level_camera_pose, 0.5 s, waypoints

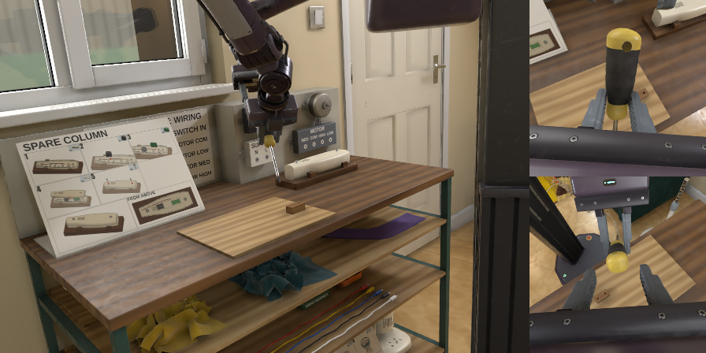R -23 130 1201, 13 71 -69, -98 0 -18, 55. L -8 204 1123, -13 75 65, 98 1 19, 28. Base. Camera 1182, -2 26 97, 100 8 0
R494532550513571431402500482055 L498551531487575565598501519028 B500500500

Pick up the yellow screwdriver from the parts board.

R497545537513571431402500481055 L498551531487575565598501519000
